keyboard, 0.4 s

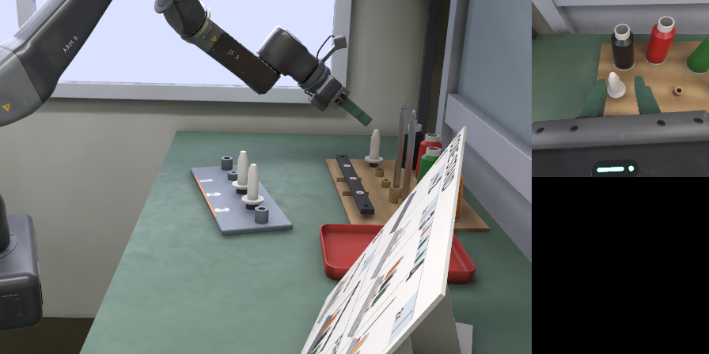R 211 336 1343, 78 62 10, 14 0 -99, 36. Base. Camera 460, 1 33 94, 100 -3 0

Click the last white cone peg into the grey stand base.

> d5 r1 w10
